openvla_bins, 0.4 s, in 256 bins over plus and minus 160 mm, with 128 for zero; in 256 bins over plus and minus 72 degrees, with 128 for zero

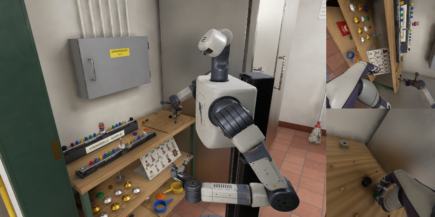R 104 67 1652, 7 89 45, 19 -46 87, 8, tips 16 35 124, 24 59 125, 6 57 125, -10 40 60, -21 39 54. L 89 276 1014, 22 -57 79, 63 -53 -56, 96, tips 15 12 123, 21 -106 124, 4 -106 125, -13 -107 122, -28 -104 102. Base. Camera 662, -4 -94 -34

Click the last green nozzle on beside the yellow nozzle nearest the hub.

120 113 113 128 126 127 0 128 128 128 128 128 128 128 128 128 128 128 127 127 129 126 128 128 128 128 128 128 255 128 128 128 128 128 128 128 128 128 128 128 128 128 128 128 128 128 128
